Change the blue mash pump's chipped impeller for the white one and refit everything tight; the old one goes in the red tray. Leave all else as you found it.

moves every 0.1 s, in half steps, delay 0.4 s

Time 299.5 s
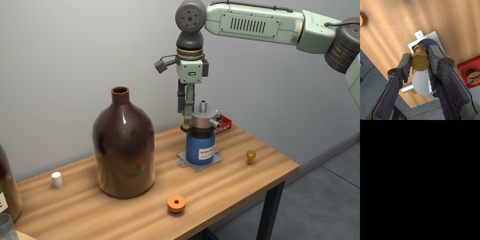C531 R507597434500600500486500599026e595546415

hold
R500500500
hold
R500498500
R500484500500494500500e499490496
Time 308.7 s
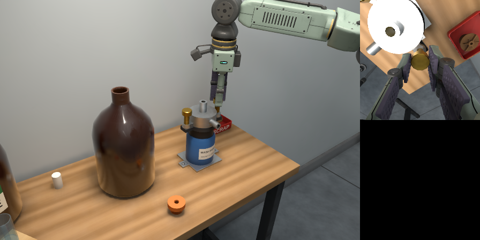C531 R529595450500600500504500600026e612545415

hold
R500500500501492502500
R500500500500452500500
R500500500500410500500e500524511
R498502501498392501500
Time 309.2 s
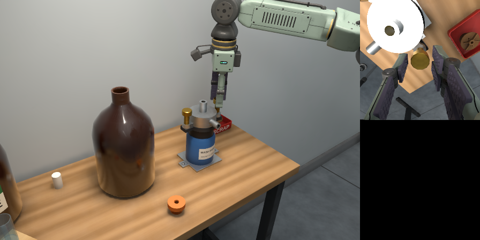C531 R530595450501600500505500600037e612545415

R500500500500390500500e499522509
R500500500500388500500
R499500498500386500500e498520507
R500502500500388500500
R500500500500390500500e498518507
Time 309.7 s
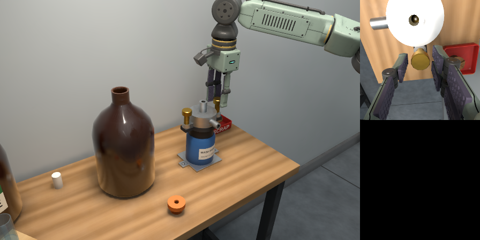C531 R529595450500600500444500583037e612549417

R500500500500390500500
R500500500500386500500e496516506
R500502500500386500500
R500500500500386500500e498500501
R500500500500388500500e501484496
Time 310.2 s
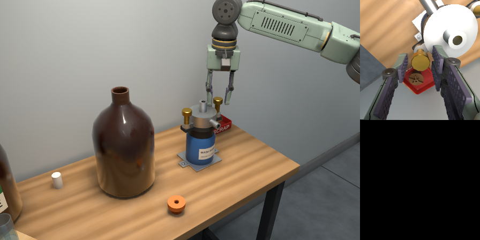C531 R529595450500600500400500493037e612555419

R500500500500388500500
R500502500500388500500e497510503
R500502500500386500500e501492497
R500500500500390500500e503490497
R500498500500388500500
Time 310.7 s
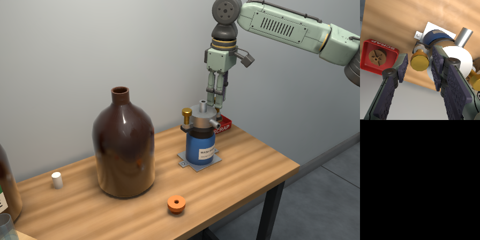C531 R530595450500600500456500410037e611556419

R501500502500386500500e499516504
R500502500500388500500e503492497
R500500500500386500500e502486495
R500498500500386500500
R500500500500386500500e499516504
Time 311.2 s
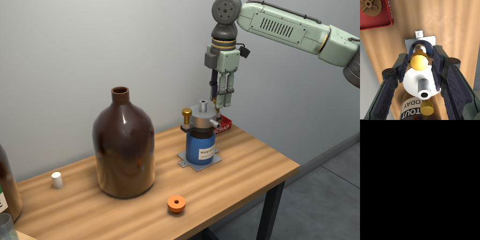C531 R529595450500600500555499417037e611557419

R500502500500388500500e504496499
R500500500500388500500e503490497
R500500500500390500500e500502500
R500500500498390501500
R500500500500398500500e498516505
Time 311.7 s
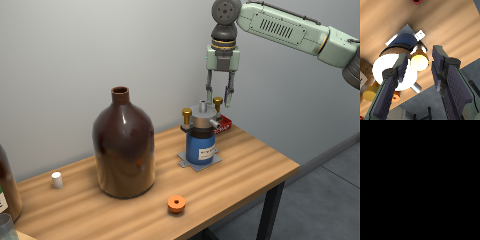C531 R530596450501600500600499495037e611558420

R500500500500434500500
hold
hold
R500500500500500500463
hold
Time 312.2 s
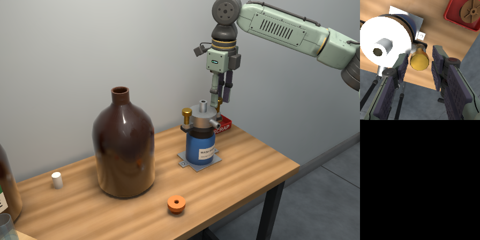C531 R529596450500600500551500586037e611559420

hold
hold
hold
hold
hold
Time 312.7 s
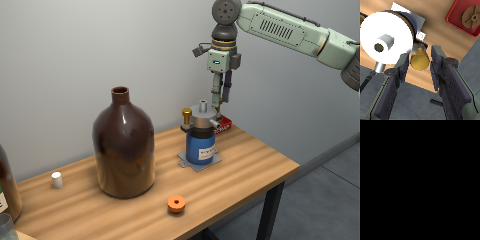C531 R530596450500600500548500588030e611560420

hold
R500500500500508500500
R500500500500546500500e503490497
R500500500500588500500
R501500502500608500500e504482494
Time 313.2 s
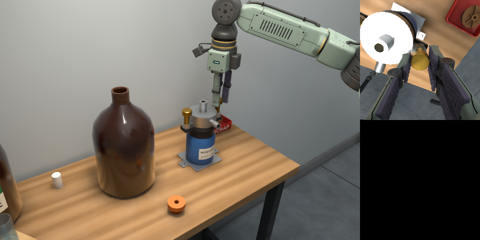C531 R529596450500600500548500588026e611560420

R501500502500612500500
R501500502500610500500e504480492
R501500502500612500500
R503500501502614499500e504478492
R503502501500612500500
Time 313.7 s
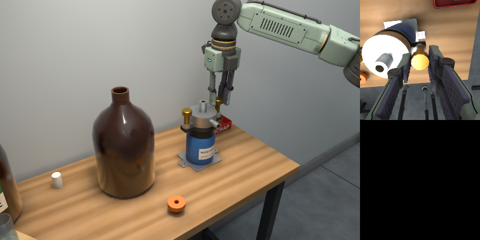C531 R529596450500600500591500541026e611557419

R503502501500614500500e502478493
R503500501499614498500e500472489
R503502501499614498500
R504502501499612498500
R504502501499610498500e499496498
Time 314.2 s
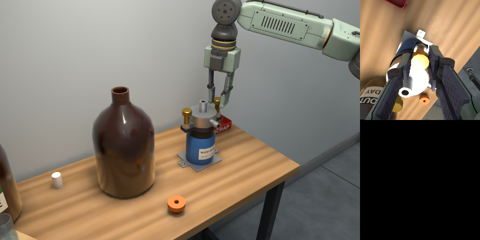C531 R529596450499600500582500443026e612552418

R504502499499610498500
R504502499499614498500
R504502499499612498500e500500500
R504502499499612498500
R504502499499612498500e501504502
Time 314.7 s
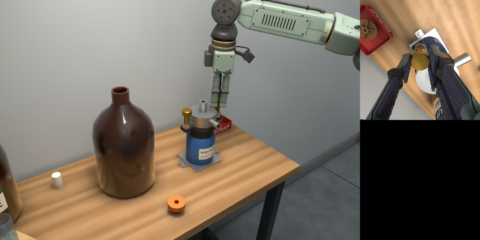C531 R529596450499600500491500400026e612548416

R503502497499614498500
R503502497498610501500
R503502497498610501500e501506502
R501502497499612498500
R501502497497614499500
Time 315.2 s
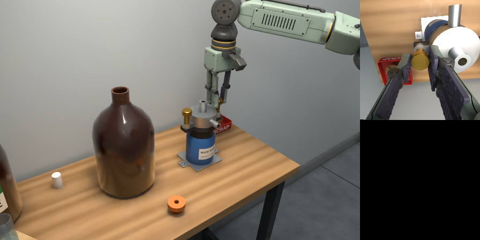C531 R529596450500600500409500458026e612547416

R501502497500614500500e501502502
R501502497500610500500
R501502497500612500500
R499502498500614500500
R499502498500606500500e500500500
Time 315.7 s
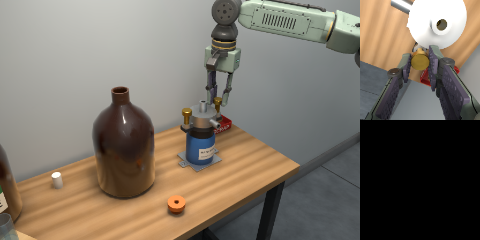C531 R529596450500600500418500557026e612546415

R500502500500568500500
R500502500500528500500
hold
hold
R500502500500500500511
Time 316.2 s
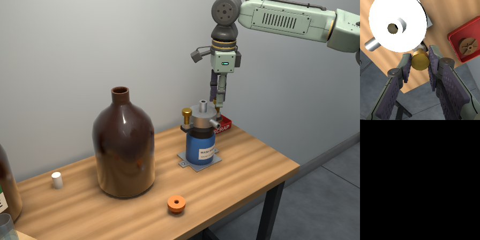C531 R530596450500600500501500600026e612545415

hold
hold
hold
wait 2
R500498500500492500500
R500498500500454500500
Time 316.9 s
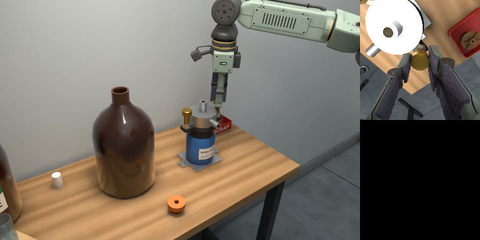C531 R530596450500600500508500600028e612546415

R500500500500412500500
R500502500500392500500e500526511
R500500500500390500500
R497498499500388500500e496518508
R500500500500388500500
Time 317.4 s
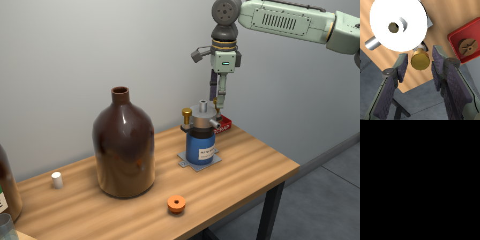C531 R530596450500600500484500599037e612547416

R500500500500390500500e496518508
R500502500499388498500
R500500500500388500500e496516506
R500500500500388500500
R500498500500388500500e497512503
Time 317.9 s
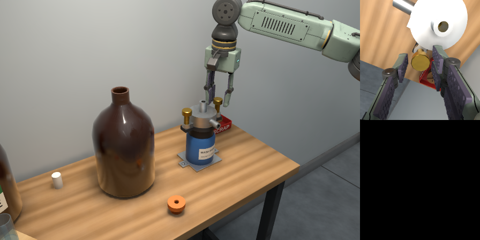C531 R530596450500600500407500537037e612553418

R500500500500386500500e499492498
R501500502500390500500e501490497
R500500500500390500500
R500502500500388500500e499508503
R500502500500386500500e502486495
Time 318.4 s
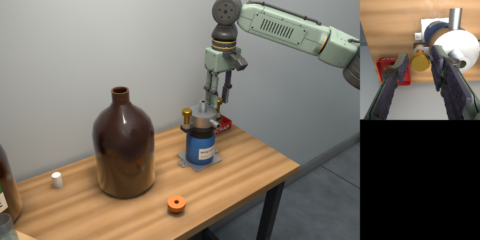C531 R529596450500600500422500438037e611558420

R500498500500390500500
R500498500500390500500e499508503
R500500500500386500500e499506503
R500500500500388500500e503492497
R500500500500388500500e501494497
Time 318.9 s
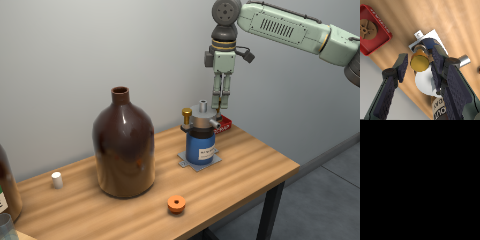C531 R530596450500600500513500401037e611557419

R500500500500388500500
R500500500500390500500e499508503
R500500500500386500500e503490497
R500498500500388500500e503492497
R500500500500386500500
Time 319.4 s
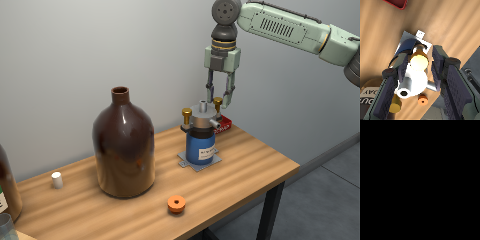C531 R530596450500600500592500461037e611557419

R500502500500390500500e498516505
R500500500500396500500
R500498500500432500500
R500500500500474500500
hold
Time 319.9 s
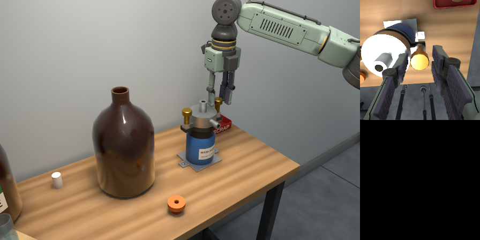C531 R529596450500600500580500560037e611558420

hold
R500500500500500500463
hold
hold
hold
hold
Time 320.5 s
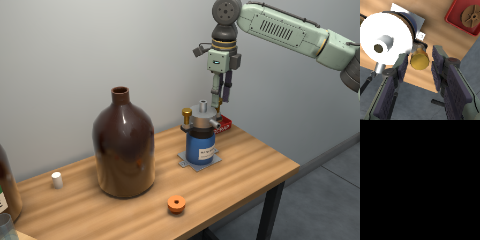C531 R530596450500600500549500587037e611561420

hold
hold
hold
R500500500500508500500e501492497
R500500500500548500500e503488497
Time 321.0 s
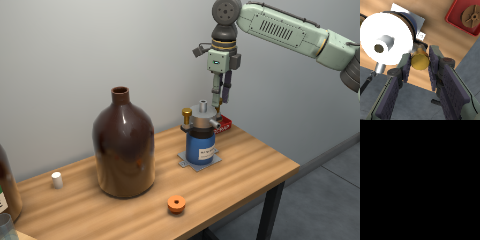C531 R529596450500600500549500587027e611561420

R500500500500588500500
R501500502500608500500e502482495
R501500502500612500500
R501500502500612500500e504480492
R501500502500612500500
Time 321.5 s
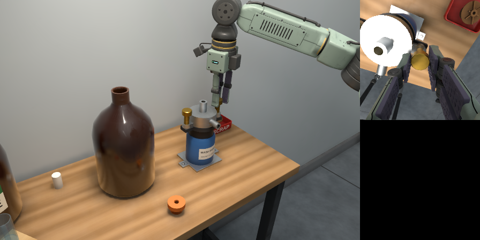C531 R529596450500600500561500579026e611559420

R503500501500614500500e504478492
R503500501500612500500
R503500501500612500500e504476492
R503500501500612500500
R503500501500612500500e503474490
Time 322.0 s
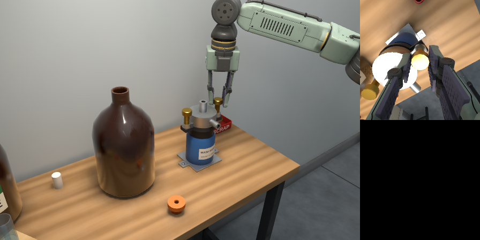C531 R529596450500600500599500489026e611555419

R504500501499612498500
R504500499499614498500
R504500499499612498500e499498498
R504500499499612498500
R504500499499612498500e501504502
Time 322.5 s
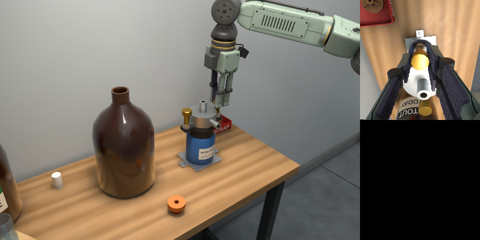C531 R529596450500600500541500409026e612549417

R504500499499612498500
R503500497499612498500
R503500497499612498500e498504501
R503500497499610498500
R501500497497612499500e500502500
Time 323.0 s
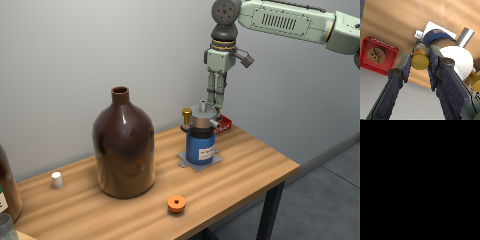C531 R529596450499600500441500419026e612547416

R501500497498612501500e501502502
R501500497500612500500
R501500497500614500500e501504502
R501500497500612500500
R499500498500612500500
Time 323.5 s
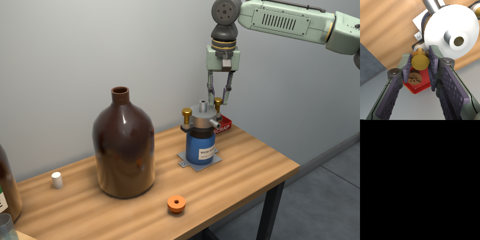C531 R529596450500600500400500510026e612547416

R499500498500612500500
R499500498500604500500e498474488
R500500500500568500500
R500500500500528500500
hold
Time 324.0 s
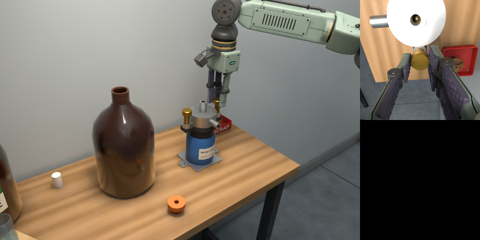C531 R530596450500600500449500586026e612547415

hold
R500500500500500500511
hold
hold
hold
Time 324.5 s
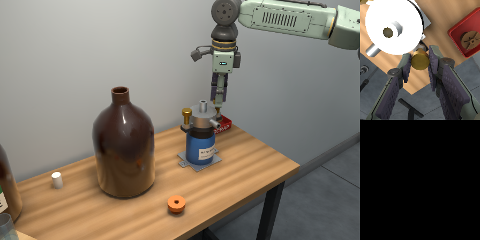C531 R530596450500600500508500600026e612543414

R500500500500492500500
R500500500500454500500
R500502500500412500500e501522510
R500502500500392500500
R500500500500388500500e500524511
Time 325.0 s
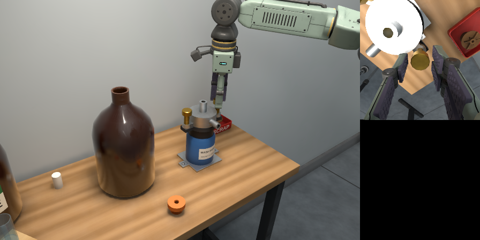C531 R530596450500600500508500600037e612543414

R500500500500388500500
R500500500499388498500e497524510
R500500500500386500500e496520508
R500500500500390500500
R500500500500390500500e496520508
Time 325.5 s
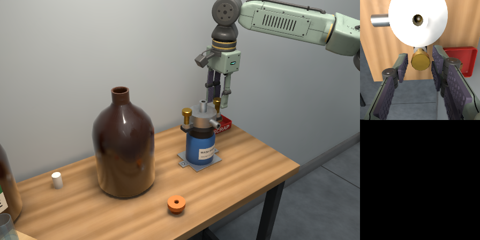C531 R529596450500600500438500578037e612548416

R500502500500388500500
R500500500500388500500e496516506
R500500500500388500500
R498500501500390500500e497508503
R500502500500390500500e501488497
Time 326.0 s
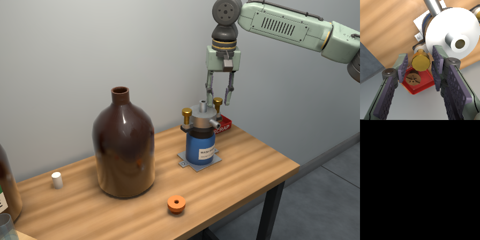C531 R530596450500600500401500486037e612555418

R500500500500386500500e501490497
R500500500500388500500
R500500500500386500500e499510503
R500500500500390500500e502488495
R500498500500390500500e501492497
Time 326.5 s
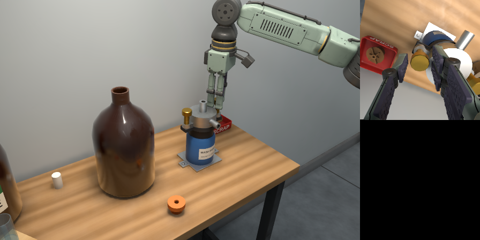C531 R529596450500600500463500407037e612557419

R500500500500386500500
R500502500500388500500e501508502
R500502500500388500500e502488495
R500498500500388500500e503492497
R500498500500388500500
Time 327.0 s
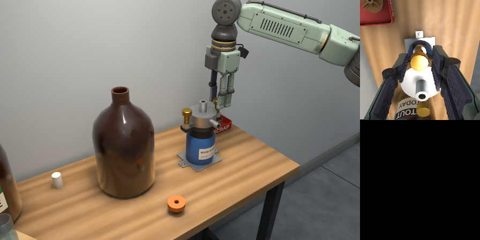C531 R530596450500600500561499421037e611557419

R500500500500388500500e502498499
R500502500500388500500e504486494
R500498500500390500500
R500500500498402501500e499514504
R500502500500440500500
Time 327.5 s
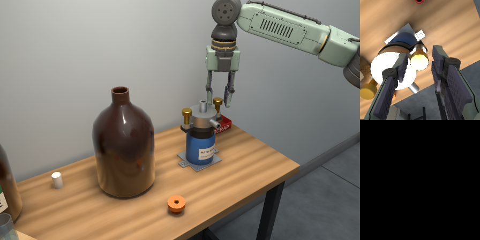C531 R529596450500600500599500512037e611558420

R500500500500478500500
hold
R500500500500500500463
hold
hold
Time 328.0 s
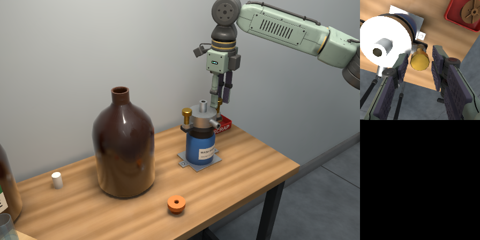C531 R529596450500600500554500584037e611558420

hold
hold
hold
hold
hold
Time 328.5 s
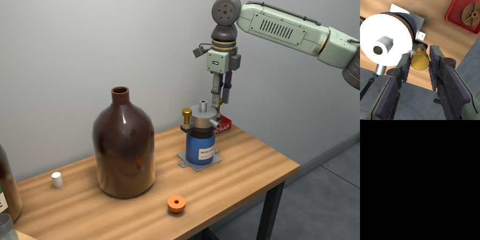C531 R529596450500600500552500585027e611558420

R500500500500508500500
R500500500500546500500e503492497
R500500500500588500500
R501500502500610500500e504480492
R501500502500614500500
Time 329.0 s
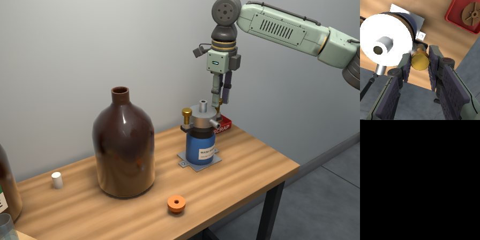C531 R529596450500600500552500585026e611558420

R501500502500614500500e504478492
R501500502500612500500
R503500501500612500500e504478492
R503500501500612500500e503472490
R503500501502612499500
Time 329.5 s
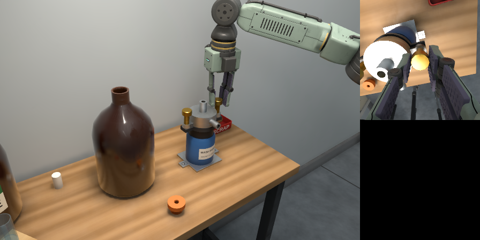C531 R529596450500600500596500526026e611555419

R503500501502614499500e500474489
R503500501500612500500e500486494
R504500501500612500500e502500499
R504500501499612498500
R504500499499610498500e501504502
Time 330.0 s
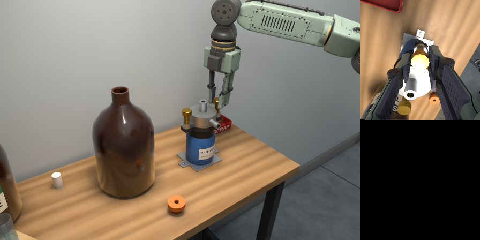C531 R529596450500600500572500430026e612549417

R504500499499612498500
R504500499499612498500
R504500499499614498500e500502500
R503500497499614498500
R503500497499610498500e500502500
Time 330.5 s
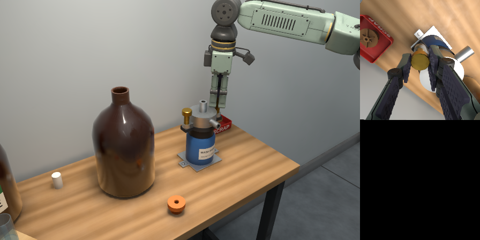C531 R529596450500600500476500403026e612548416

R503500497499612498500
R503500497499614498500
R501500497500612500500e501506504
R501500497500610500500
R501500497498610501500
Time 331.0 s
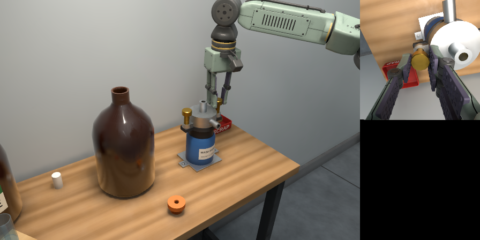C531 R529596450500600500404500471026e612547416

R501500497498612501500e500502500
R499500498500610500500
R499500498500610500500
R499500498500600500500
R500500500500564500500
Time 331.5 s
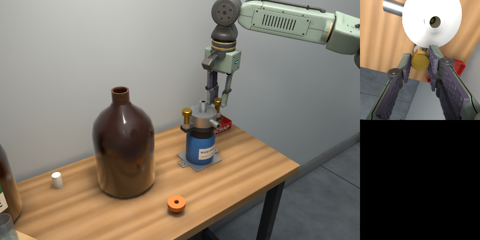C531 R530596450500600500428500569026e612547416

R500500500500522500500
R500500500500504500500
hold
R500500500500500500511
hold
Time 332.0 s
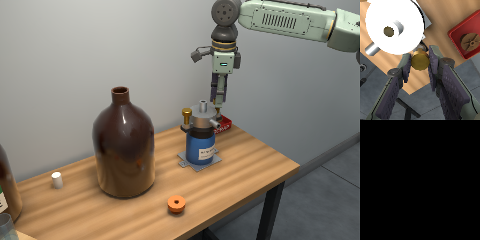C531 R530596450500600500507500600026e612545415

hold
hold
R500500500500492500500
R500500500500454500500e499504503
R500500500500412500500
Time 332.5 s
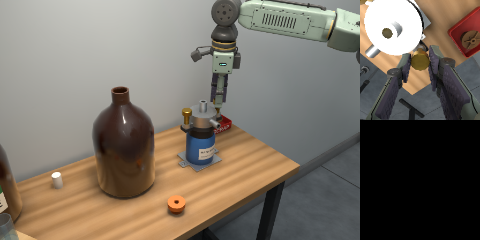C531 R530596450500600500509500600030e612545415

R500500500500390500500
R500502500500390500500e500524511
R500500500500388500500
R500498500500390500500e496520508
R500502500499388498500
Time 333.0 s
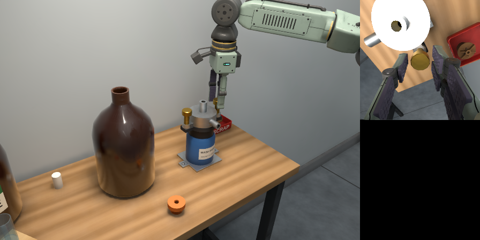C531 R529596450500600500475500597037e612547415

R500500500499386498500e496522508
R500500500500390500500e498518507
R500500500500386500500
R500502500500388500500e498516505
R498500501500390500500
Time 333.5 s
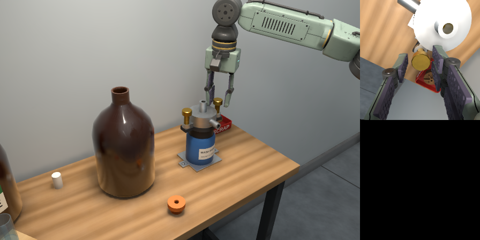C531 R530596450500600500404500528037e612553418

R500498500500390500500e500500500
R500500500500388500500e501486496
R500500500500390500500
R500500500500388500500e497510503
R500500500500386500500e501490497
